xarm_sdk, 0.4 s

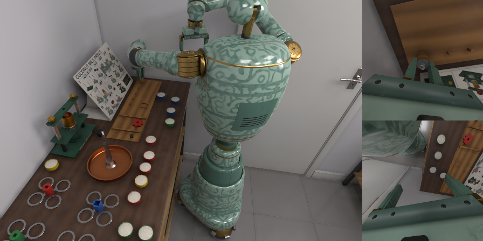R 236 158 374, 0 -1 -100, 0 100 -1, 110. L 574 389 57, -1 0 -100, -68 74 0, 28. Base. Camera -792 538 892, 71 -23 -67, -28 -96 4
right.set_servo_cartesian([236.5, 158.2, 374.0, -179.2, -0.1, 180.0])
right.set_gripper_position(850)
left.set_servo_cartesian([574.1, 388.6, 57.0, 179.9, -0.3, -137.4])
left.set_gripper_position(215)
base.move(0.0, 0.0, 0.0)

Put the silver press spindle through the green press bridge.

right.set_servo_cartesian([236.5, 158.3, 373.9, -179.2, -0.1, 180.0])
left.set_servo_cartesian([573.6, 388.5, 73.3, 179.9, -0.3, -137.4])
left.set_gripper_position(10)
